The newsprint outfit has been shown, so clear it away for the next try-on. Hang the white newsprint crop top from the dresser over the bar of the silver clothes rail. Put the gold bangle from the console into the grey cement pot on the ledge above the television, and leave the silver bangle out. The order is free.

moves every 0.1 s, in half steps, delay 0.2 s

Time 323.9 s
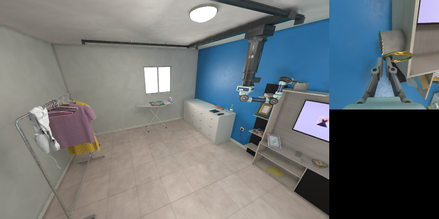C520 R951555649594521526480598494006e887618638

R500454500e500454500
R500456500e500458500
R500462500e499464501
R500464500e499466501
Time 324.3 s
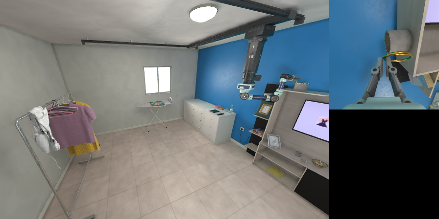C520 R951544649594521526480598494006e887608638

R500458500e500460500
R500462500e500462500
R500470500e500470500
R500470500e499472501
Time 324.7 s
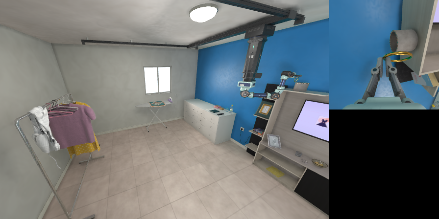C520 R951536648594521526480598494006e887599638

R500462500e500464500
R500464500e499464499
R500462500e500462500
R500460500e499462501
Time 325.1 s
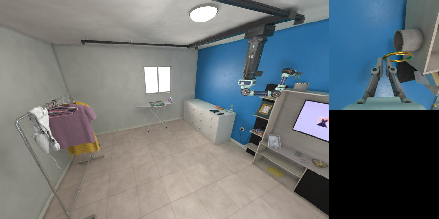C520 R951528648594521526480598494006e887592638

R500458500e500458500
R500460500e500460500
R500460500e500460500
R500464500e500464500
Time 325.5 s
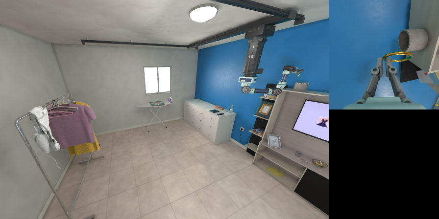C520 R951519649594521526480598494006e887583638

R500470500e499472499
R500482500e499484499
R500494500
hold
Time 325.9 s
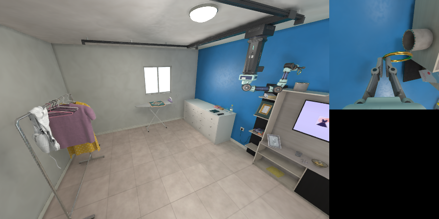C520 R951513648594521526480598494006e887577638

hold
hold
hold
R519508506500504503500
R543518515499508507500
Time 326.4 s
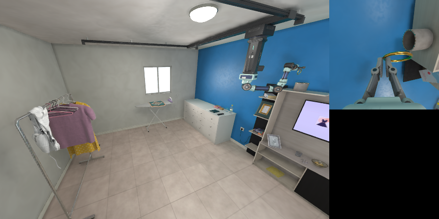C520 R951513649594521526480598494006e887577638

R565528525499514513500
R577534528499518516500
R586538531498520517500
R590540532498520517500
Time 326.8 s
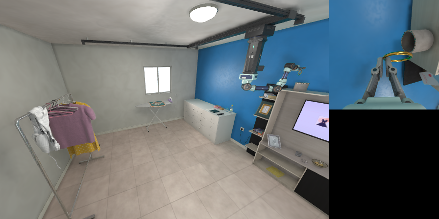C520 R961518652594528519472596495006e892576649

R590540532498520517500
R589540531498520517500
R587540529499520518500
R585542529499518518500
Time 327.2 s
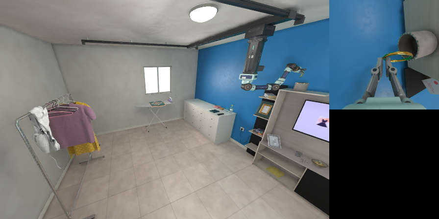C520 R981527659591541506459591499006e895570663

R572546526496514519500
R553550516498510517500
R534556507501506517500
R520560502501504520500
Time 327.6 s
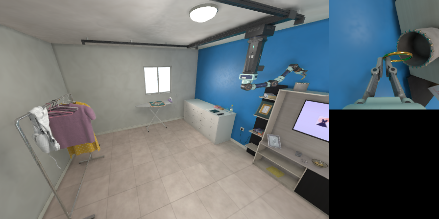C520 R998537665584554495446584503006e895558672

R513558501501502517500
R508552500502500513500
R506544500502500510500
R504538498500500508500
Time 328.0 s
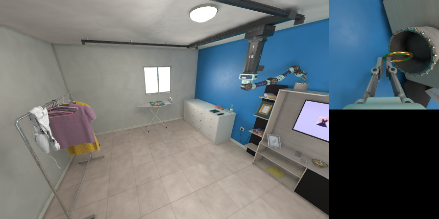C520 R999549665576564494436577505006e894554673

R504532498
R504532498500500503500
R503534500502500504500
R503534500502500504500
